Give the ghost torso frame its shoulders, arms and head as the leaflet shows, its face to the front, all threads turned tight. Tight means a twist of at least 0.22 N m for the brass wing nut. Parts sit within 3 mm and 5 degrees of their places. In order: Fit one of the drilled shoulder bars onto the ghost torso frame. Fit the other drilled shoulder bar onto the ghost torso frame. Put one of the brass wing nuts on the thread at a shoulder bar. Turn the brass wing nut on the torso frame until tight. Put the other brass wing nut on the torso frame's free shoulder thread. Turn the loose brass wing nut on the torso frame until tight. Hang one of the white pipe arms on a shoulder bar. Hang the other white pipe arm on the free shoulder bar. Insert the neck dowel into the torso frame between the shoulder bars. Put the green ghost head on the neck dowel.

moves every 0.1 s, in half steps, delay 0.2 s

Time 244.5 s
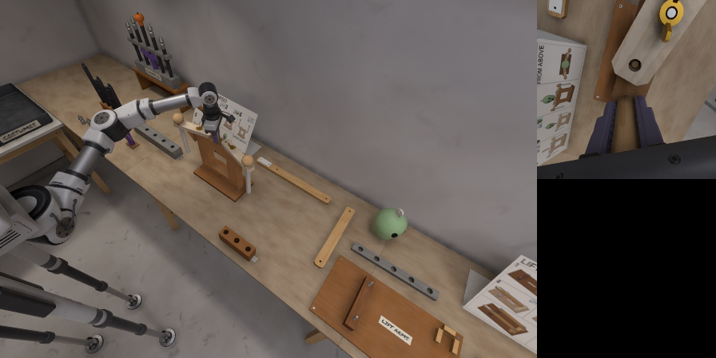C553 R449693449501600501489501401021e366649416

R500502500
R500500500
hold
hold
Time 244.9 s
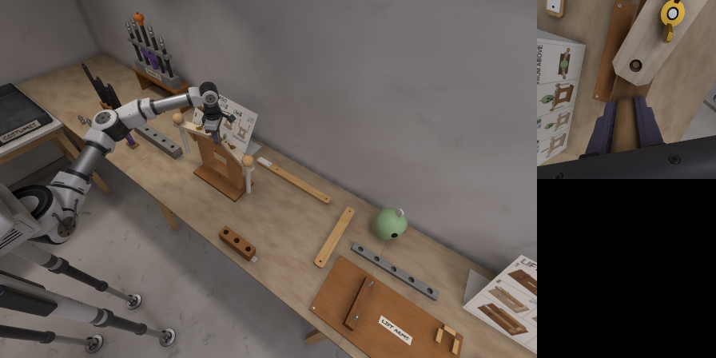C553 R449693449500600500489500401032e367649416

hold
R500486500
R500466500
R500436500
R500414500
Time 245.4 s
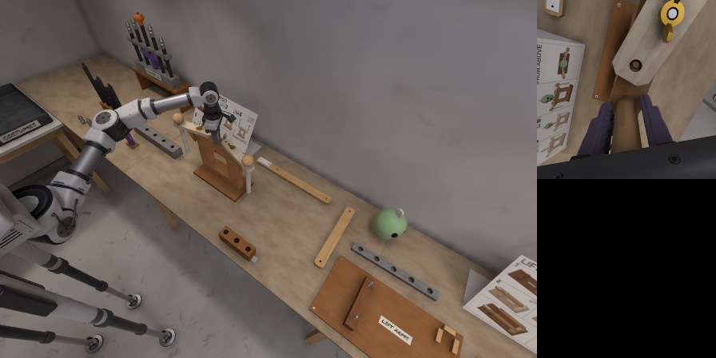C553 R449690449499600500489500401032e367647415

R500400500500502500500
R497402495500502500503
R479428472
R459456446
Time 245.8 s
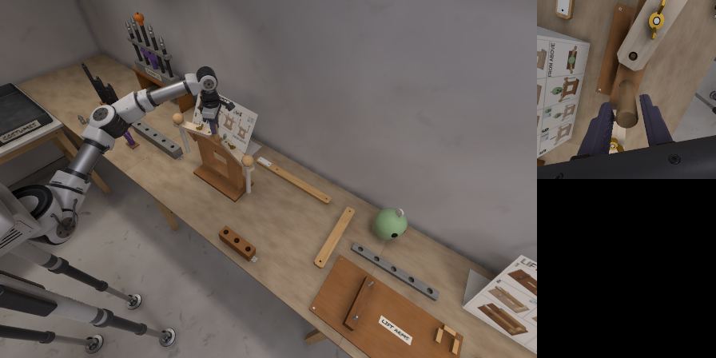C553 R449674449500600500489500401032e372638411

R449482436
R453494436
R464502451
R477502469
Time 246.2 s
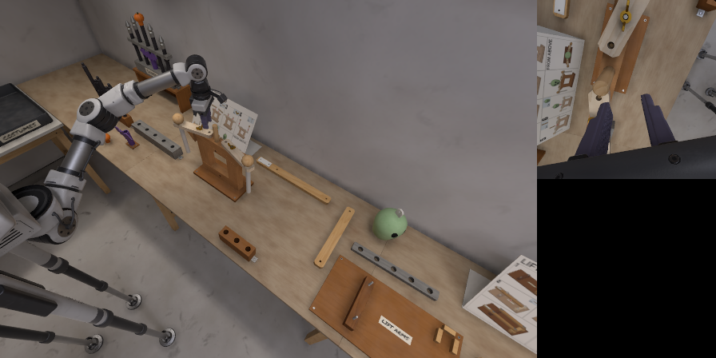C553 R440665437500600500488500401035e358634412

R488502486
hold
hold
hold
